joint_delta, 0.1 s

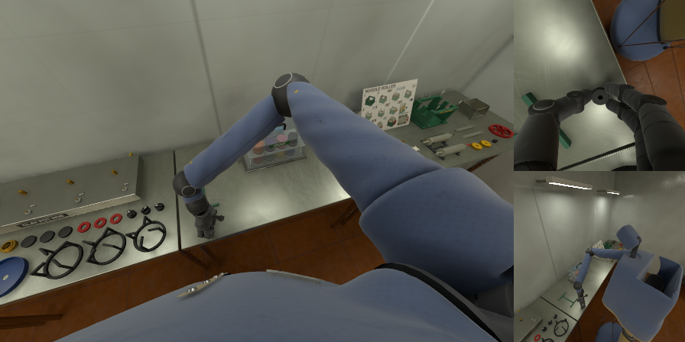R joints 81 -8 -123 105 -61 -16 37, 434 204 25, 0 0 -100, -96 27 1, 20, tips 0 -23 177, 15 18 178, -15 22 179. Torso joints 938. Base. Head -2 54. Camera 130 -4 894, 58 -2 -81, -4 -100 0

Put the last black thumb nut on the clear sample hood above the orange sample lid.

R500500500500500500500498t500500499i500495500m500501499 B500500500 E500500
